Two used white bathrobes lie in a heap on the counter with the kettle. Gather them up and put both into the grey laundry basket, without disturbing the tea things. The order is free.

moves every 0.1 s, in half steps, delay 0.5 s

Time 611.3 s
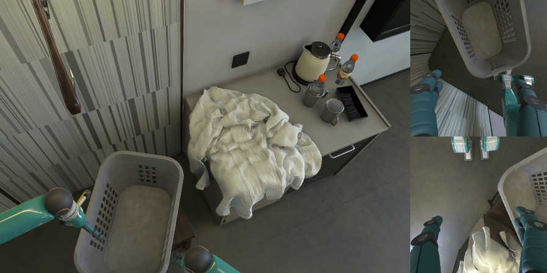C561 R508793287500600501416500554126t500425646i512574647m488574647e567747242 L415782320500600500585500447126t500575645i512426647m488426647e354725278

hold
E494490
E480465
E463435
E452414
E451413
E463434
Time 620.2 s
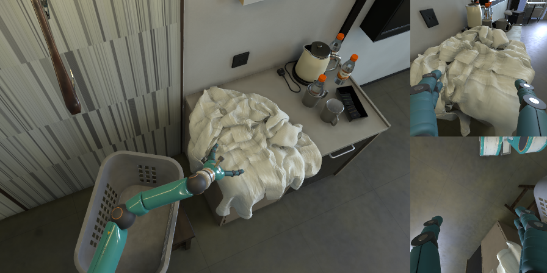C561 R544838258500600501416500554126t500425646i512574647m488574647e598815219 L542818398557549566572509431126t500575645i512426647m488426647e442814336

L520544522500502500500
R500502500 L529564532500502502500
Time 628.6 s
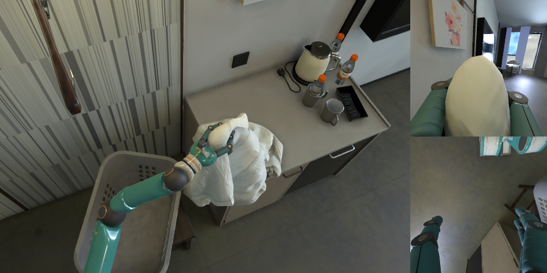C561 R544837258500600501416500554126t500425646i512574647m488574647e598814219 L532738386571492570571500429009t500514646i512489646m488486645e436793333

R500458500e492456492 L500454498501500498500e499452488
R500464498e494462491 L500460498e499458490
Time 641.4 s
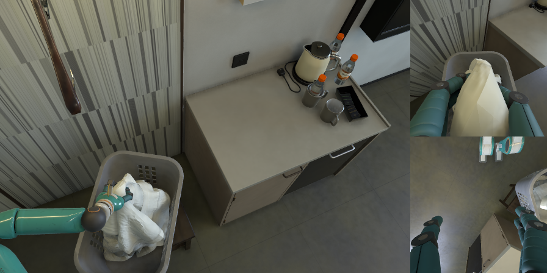C561 R544781258500600501416500554126t500425646i512574647m488574647e589756208 L442799355517573566597499476008t500514646i512491643m488486644e360743303

L506608507486500503500
L506608507488500503500
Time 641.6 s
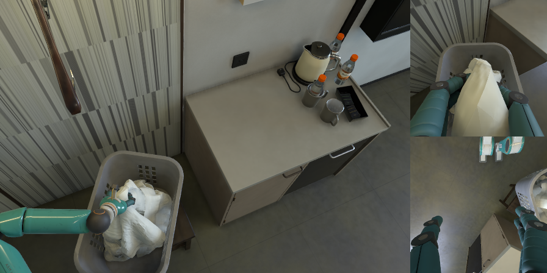C561 R544781258500600501416500554126t500425646i512574647m488574647e589756208 L443811354516577562597499476008t500514646i512492642m488486644e362747306

L504606509488500503500
L505606511488500503500
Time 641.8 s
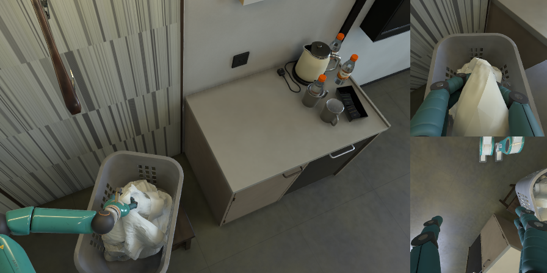C561 R544781258500600501416500554126t500425646i512574647m488574647e589756208 L444825354515580558597500476008t500514646i512492642m488486644e366754311

L507606511488500503500e537552515
L504592509488500503500e534544512
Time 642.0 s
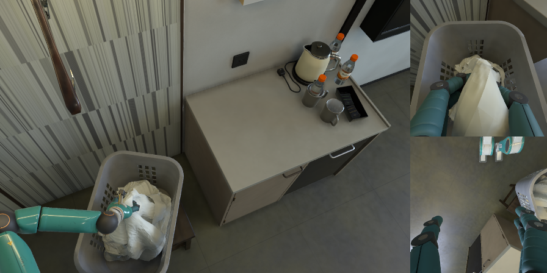C561 R544781258500600501416500554126t500425646i512574647m488574647e589756208 L444837355514583554597500476008t500514646i512492642m488486644e369760313

L504570507492500502500
L500542502496500501500
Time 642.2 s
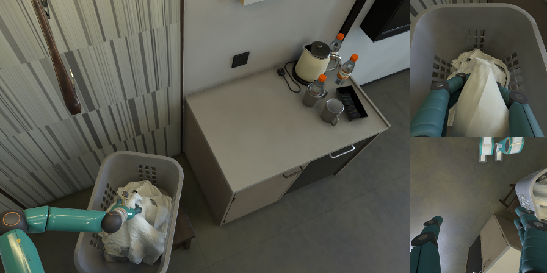C561 R544781258500600501416500554126t500425646i512574647m488574647e589756208 L445846355513585551597500476008t500514646i512491642m488486644e371763314

hold
hold
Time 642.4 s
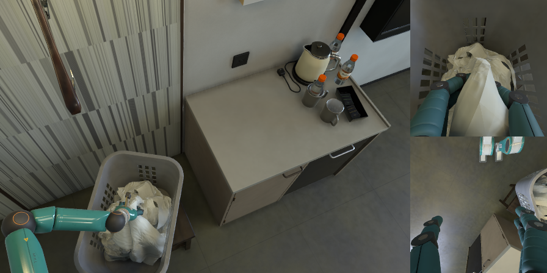C561 R544781258500600501416500554126t500425646i512574647m488574647e589756208 L445857357512587548597499476008t500514646i512491642m488486644e374770316

L498504499498500500500
hold
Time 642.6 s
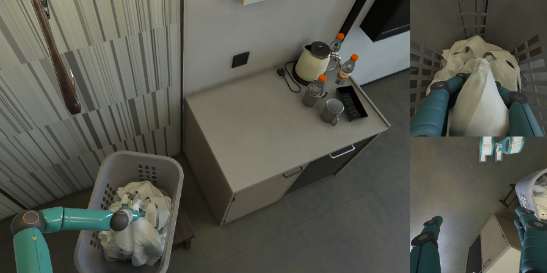C561 R544781258500600501416500554126t500425646i512574647m488574647e589757209 L446867358511589544597499476008t500514646i512491642m488487644e378775317

hold
hold
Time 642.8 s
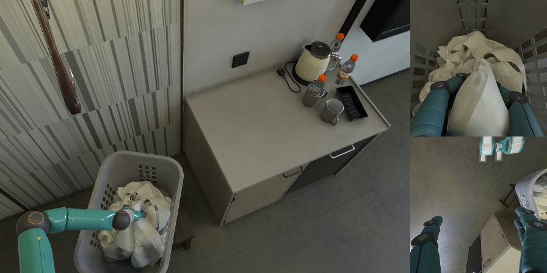C561 R544781258500600501416500554126t500425646i512574647m488574647e589757209 L447871358511590543597499476008t500514646i512491642m488487643e379778318

L498500499t500490495i500501500m500503500
L498496499499500502500t500516500i500479505m500485504
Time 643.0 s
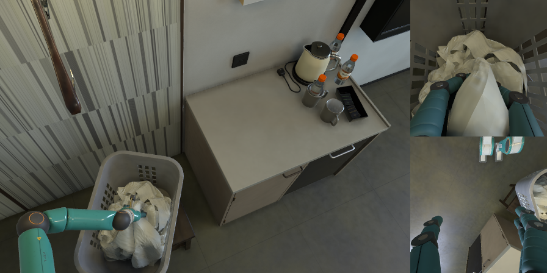C561 R544781258500600501416500554126t500425646i512574647m488574647e589757209 L447871358511590543597499476008t500514646i512491642m488487643e380778318

L500488500t500527499i500466504m500473503
L500480500t500538497i500455501m500462501
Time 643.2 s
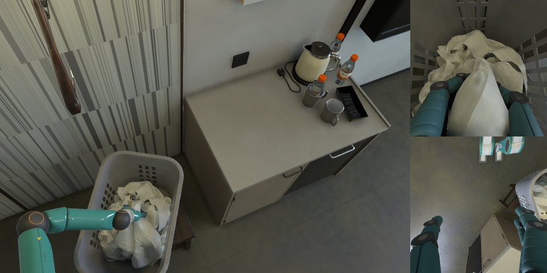C561 R544781258500600501416500554126t500425646i512574647m488574647e589757209 L446871358511590542597499476008t500514646i512491642m488487643e379778318

L500460500t500543494i500452495m500456496
L498438500501500498500t500539494i500452490m500454492
L500414500503500497500t500526498i500455486m500461491
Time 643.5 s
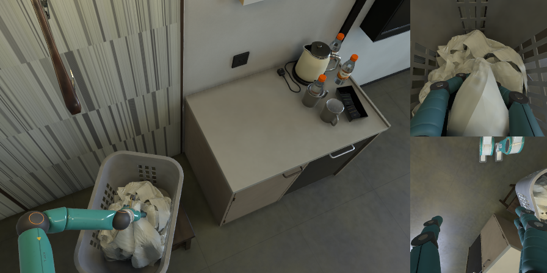C561 R544781258500600501416500554126t500425646i512574647m488574647e589757209 L446871358511590542597499476009t500515646i512491643m488486644e379777318

L500398500504500499500t500514503i500484499m500475495
L500394498504502499500t500502505i500504506m500498503
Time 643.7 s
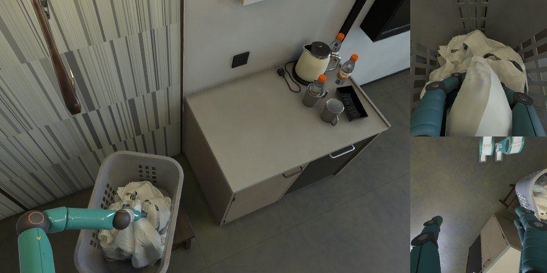C561 R544781258500600501416500554126t500425646i512574647m488574647e589757209 L446870358510590542597500476032t500526646i512476646m488476647e379777318

L501392496i500515510m500509507
L500392494502500500500t500498502m500512507
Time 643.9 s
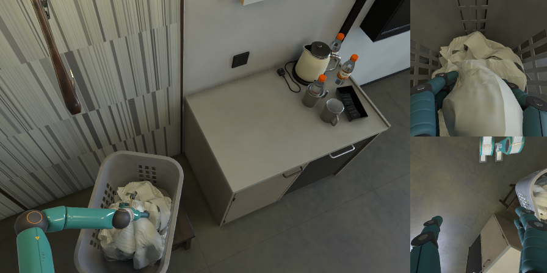C561 R544781258500600501416500554126t500425646i512574647m488574647e589757209 L446867358510590542597500476083t500550644i512449646m488451647e378775318

L500392492504500499500i500506503e483444484
L498392490504500499500
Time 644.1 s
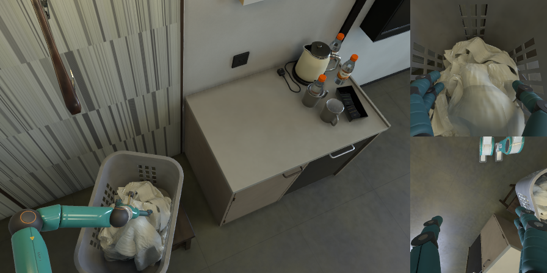C561 R544781258500600501416500554126t500425646i512574647m488574647e589757209 L446855358511590543597499476126t500575641i512413637m488419640e374767316

L497394488504500499500
L498396486m500501500
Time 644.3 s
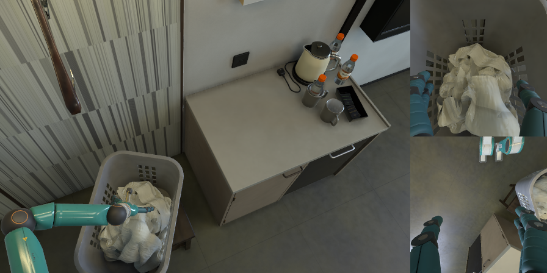C561 R544781258500600501416500554126t500425646i512574647m488574647e589757209 L446847358512589544597500476126t500577644i512414640m488414640e373764316

L498398484502500500500
L498412486502500500500
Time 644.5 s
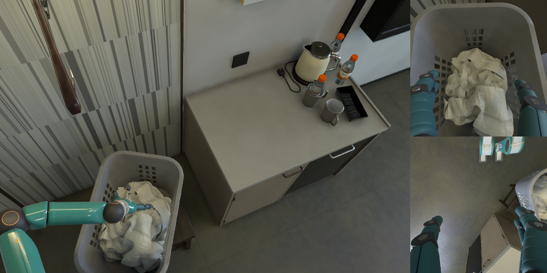C561 R544781258500600501416500554126t500425646i512574647m488574647e589757209 L446832357512588545597500475126t500575646i512424646m488423646e369755313

L499430490502500500500
L499462496
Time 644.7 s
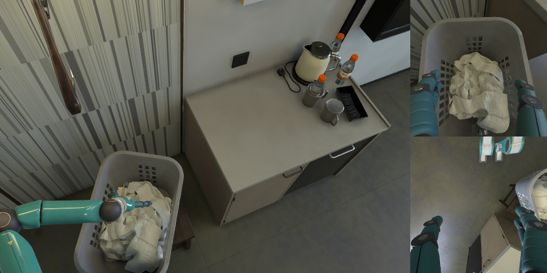C561 R544781258500600501416500554126t500425646i512574647m488574647e589757209 L446823356512588546597499475126t500575646i512425646m488425647e368752312

hold
L500500500
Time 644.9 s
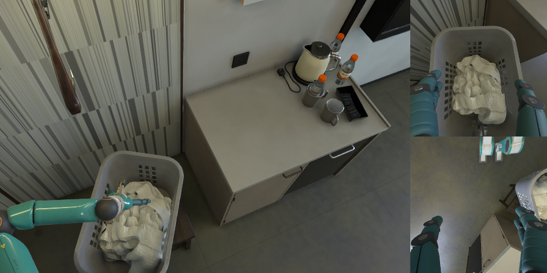C561 R544781258500600501416500554126t500425646i512574647m488574647e589757209 L445809354513587548597500475126t500575646i512425646m488426647e366746309

hold
hold
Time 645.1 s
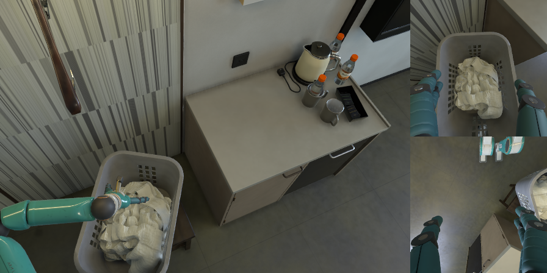C561 R544781258500600501416500554126t500425646i512574647m488574647e589757209 L445802353513587548597499475126t500575646i512425646m488426647e365745308

hold
L500502502
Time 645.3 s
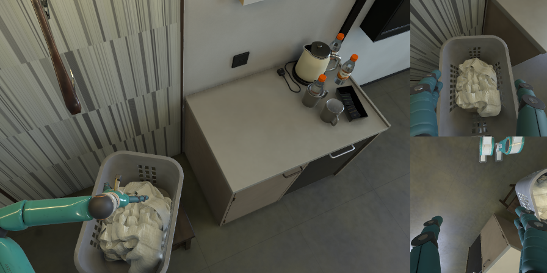C561 R544781258500600501416500554126t500425646i512574647m488574647e589757209 L445797352513586549597500475126t500575646i512425646m488426647e365744308

L501502504
hold
hold
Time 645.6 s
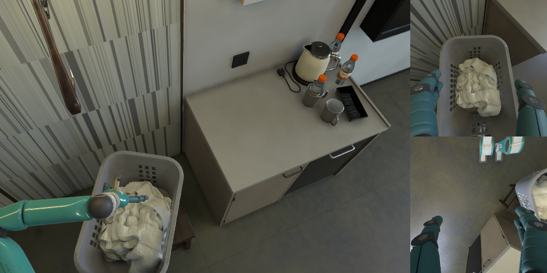C561 R544781258500600501416500554126t500425646i512574647m488574647e589757209 L445797352513586549597500475126t500575646i512425646m488426647e365744308

hold
hold
hold
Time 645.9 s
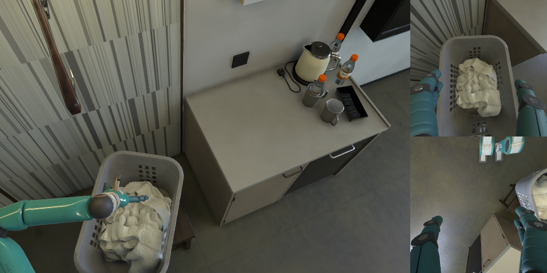C561 R544781258500600501416500554126t500425646i512574647m488574647e589757209 L445797353513586549597500475126t500575646i512425646m488426647e365744308

hold
hold
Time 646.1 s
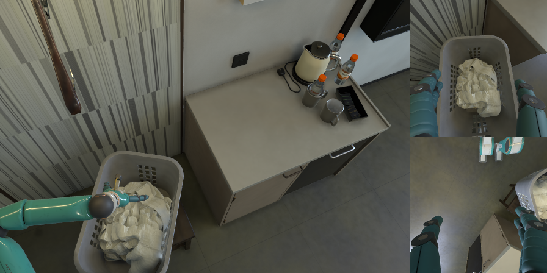C561 R544781258500600501416500554126t500425646i512574647m488574647e589757209 L445797353513586549597500475126t500575646i512425646m488426647e365744308

hold
hold
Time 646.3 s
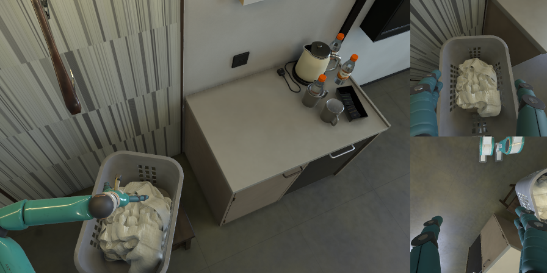C561 R544781258500600501416500554126t500425646i512574647m488574647e589757209 L445797353513586549597500475126t500575646i512425646m488426647e365744308

hold
hold
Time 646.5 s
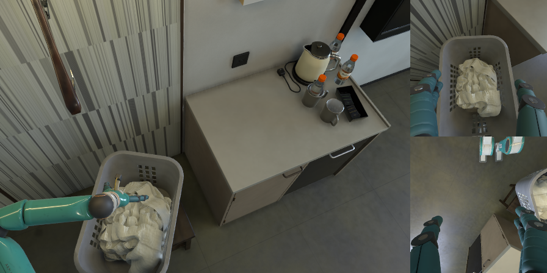C561 R544781258500600501416500554126t500425646i512574647m488574647e589757209 L445797353513586549597500475126t500575646i512425646m488426647e365744308

hold
hold
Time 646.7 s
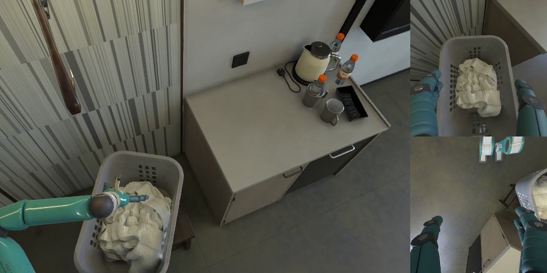C561 R544781258500600501416500554126t500425646i512574647m488574647e589757209 L445797353513586549597500475126t500575646i512425646m488426647e365744308

done
